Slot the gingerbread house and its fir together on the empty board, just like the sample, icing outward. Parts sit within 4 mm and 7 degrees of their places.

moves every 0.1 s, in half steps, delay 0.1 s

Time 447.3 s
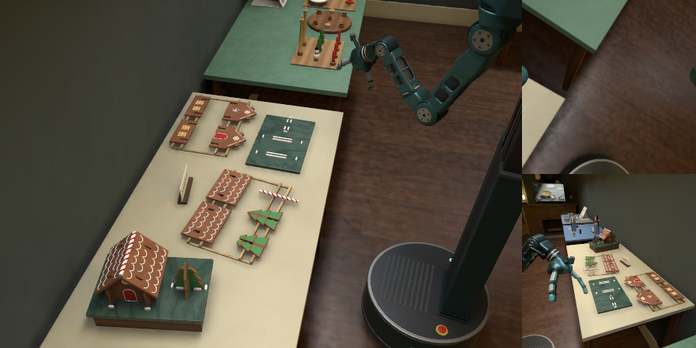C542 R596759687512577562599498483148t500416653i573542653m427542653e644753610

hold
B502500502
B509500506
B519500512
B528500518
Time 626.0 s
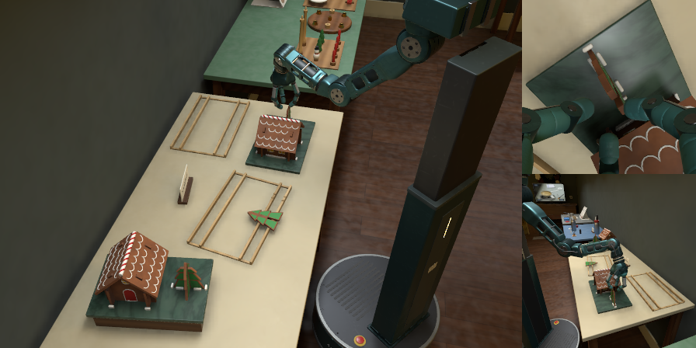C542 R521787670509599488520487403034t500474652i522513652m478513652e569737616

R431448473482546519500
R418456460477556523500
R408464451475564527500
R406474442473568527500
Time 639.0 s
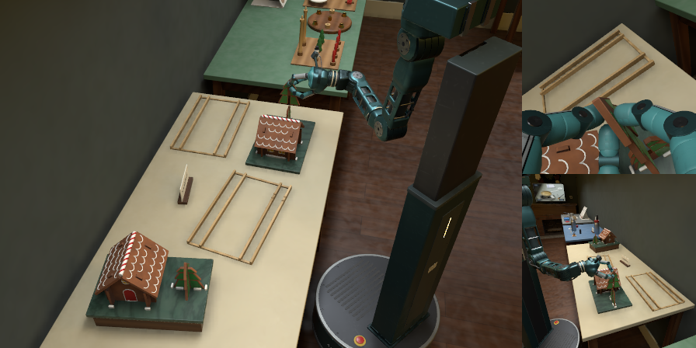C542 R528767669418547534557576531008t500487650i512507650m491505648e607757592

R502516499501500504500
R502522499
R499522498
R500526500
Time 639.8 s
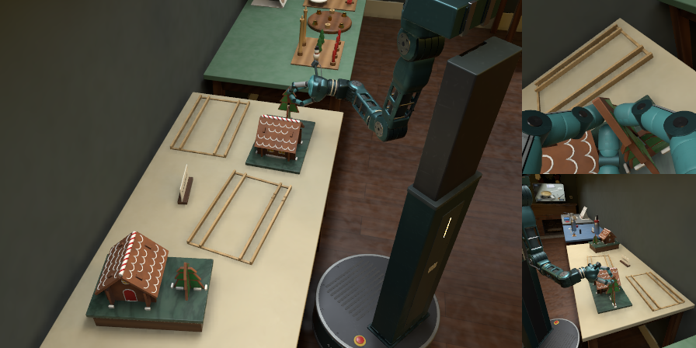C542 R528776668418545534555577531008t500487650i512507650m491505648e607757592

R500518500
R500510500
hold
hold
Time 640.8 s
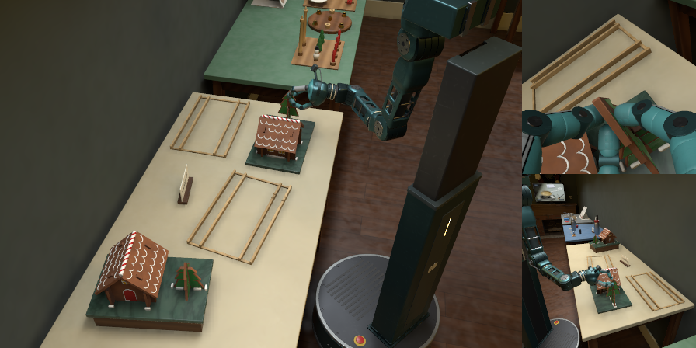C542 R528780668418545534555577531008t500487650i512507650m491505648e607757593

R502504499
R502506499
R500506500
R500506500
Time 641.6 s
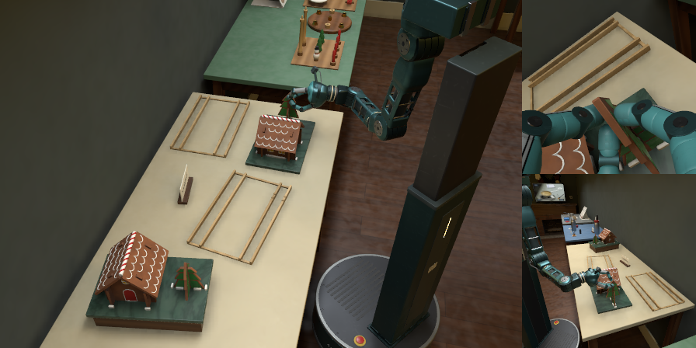C542 R528782668418545534555577531008t500487650i512507650m491505648e607757593

R500506500
R500504500
R500504500
R500504500
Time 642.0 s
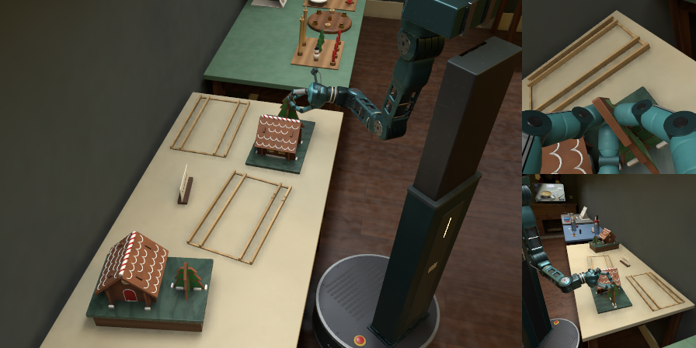C542 R528783668418545534555577531008t500487650i512507650m491505648e606757593

R500506500
R500506500
R500504500
R500502500
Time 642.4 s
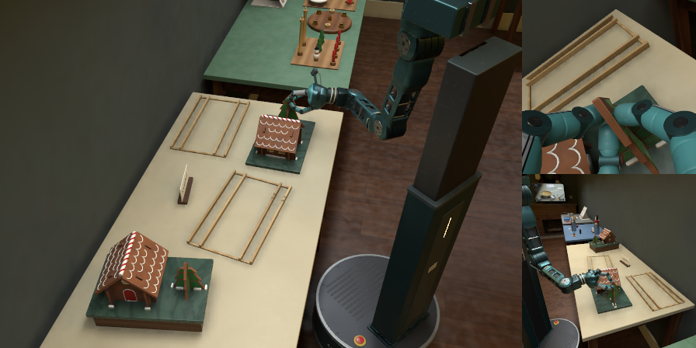C542 R528785668418545534555577531008t500487650i512507650m491505648e606756593

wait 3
R500502500
R500504500
R500506500
R500508500
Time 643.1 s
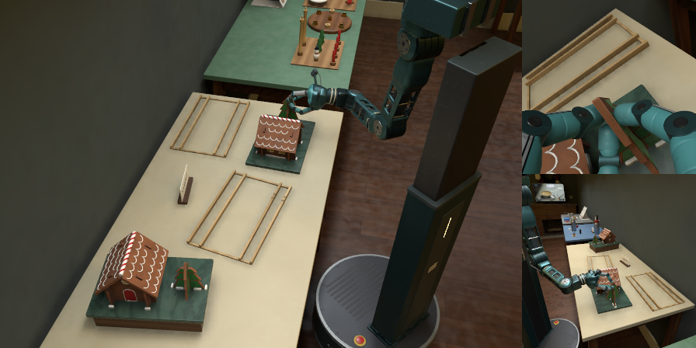C542 R528785668418545534555577531008t500487650i512507650m491505648e606756594

R499510498
R499510498
R500508500
R500508500
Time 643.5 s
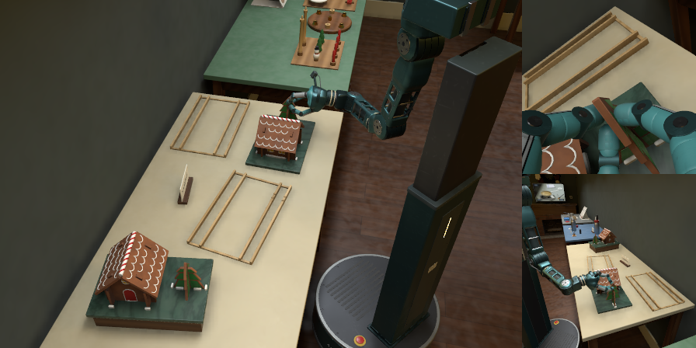C542 R528787668418545534555577531008t500487650i512507650m491505648e606756594

R500508500
R500506500
R500504500
hold
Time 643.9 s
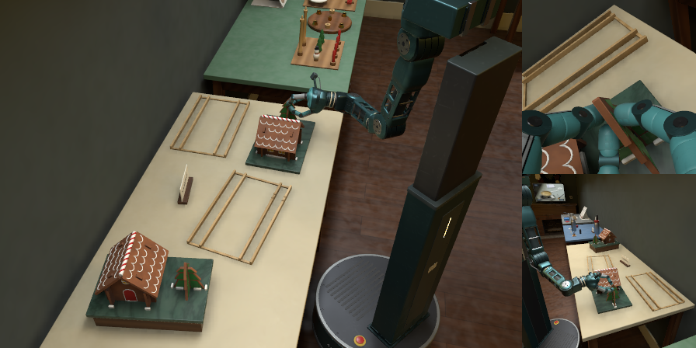C542 R528789668418545534555577531008t500487650i512507650m491505648e606756595

hold
hold
Rt500503499i493496497m502499499
Rt500498500i498499499m498501501
Rt500494502i504502501m493504503
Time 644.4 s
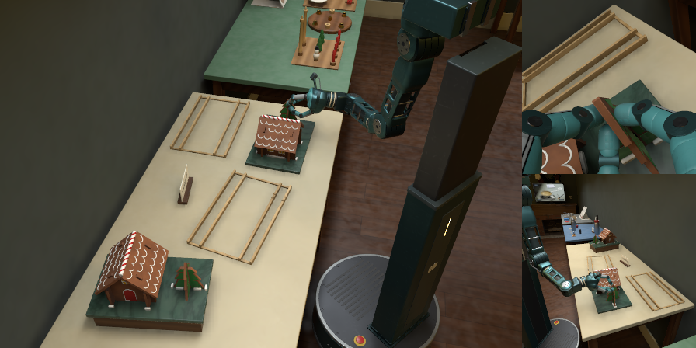C542 R528789668418545534555577531009t500487650i512507651m491505648e606756595

Rt500493502i506503502m492505504
Rt500494502i506503502m492505504
Ri503502501m496502502
R502498499
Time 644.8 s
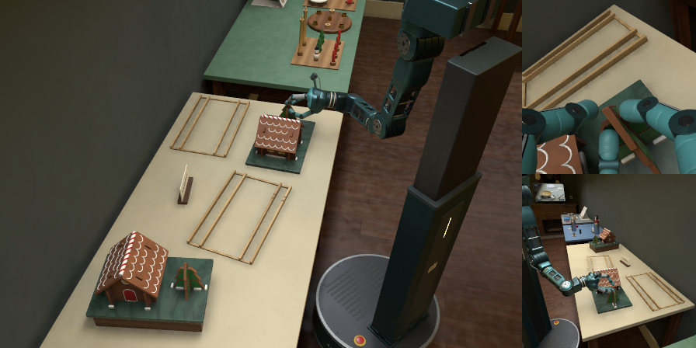C542 R528789668418545534555577531024t500480652i518510652m482510652e606756595

R508496497
R518490494
R533482487
R544472481t500495500i505503500m495503500
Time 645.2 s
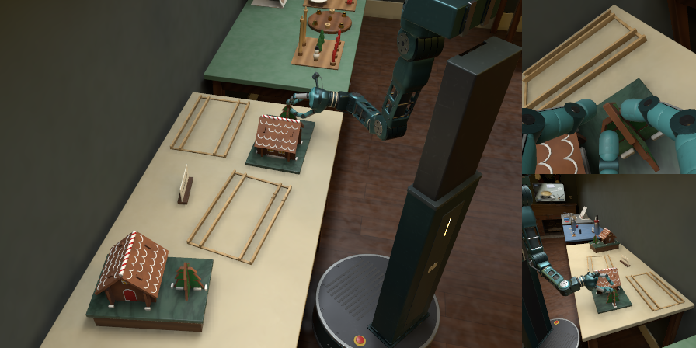C542 R531787667418545534555577531025t500479653i518510652m482510653e607757593

R547462478t500489500i510506500m490506500
R545452480t500486500i512507500m488507500
R542444482
R539440485
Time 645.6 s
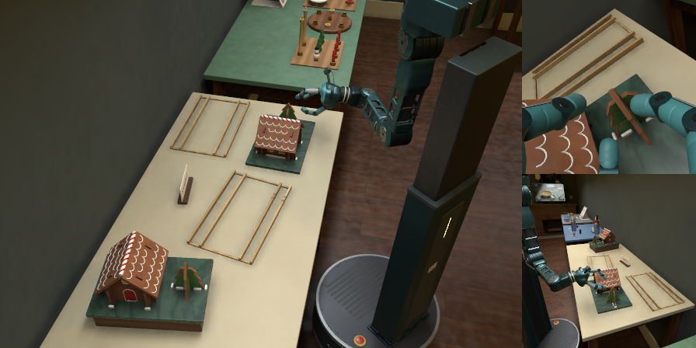C542 R541778663418545535555577531049t500466653i528516652m472516653e610758585

R537438486
R538438483
R538438483
R533446487
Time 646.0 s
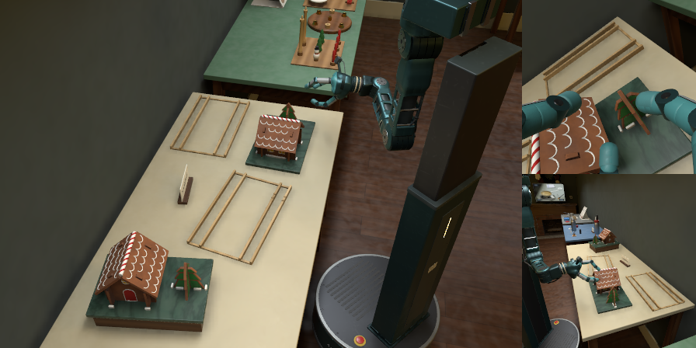C542 R549765659418545535556577531055t500464653i531518652m469518653e611758580

R524460491
R515476493
R506490498
hold
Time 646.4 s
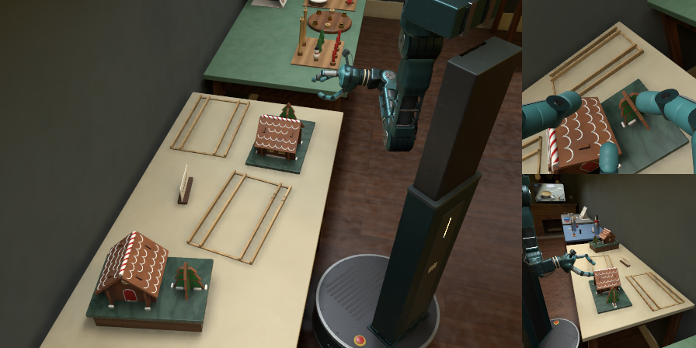C542 R554758657418545534555577531055t500464653i531518652m469518653e611758578

hold
hold
hold
hold
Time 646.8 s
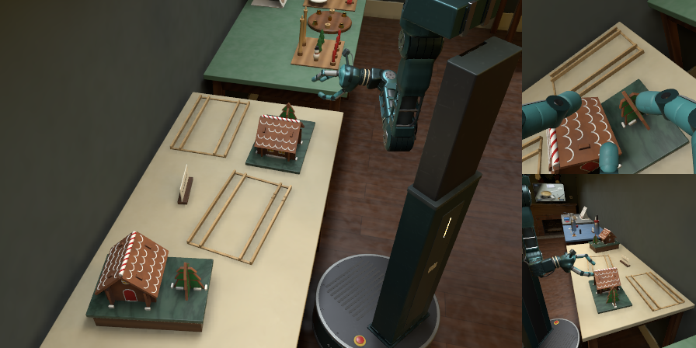C542 R554758657418545534555577531055t500464653i531518652m469518653e611758578

hold
hold
hold
hold
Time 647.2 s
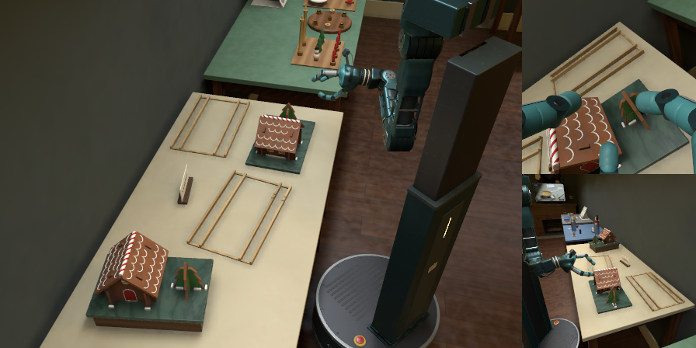C542 R554758657418545534555577531055t500464653i531518652m469518653e611758578

done
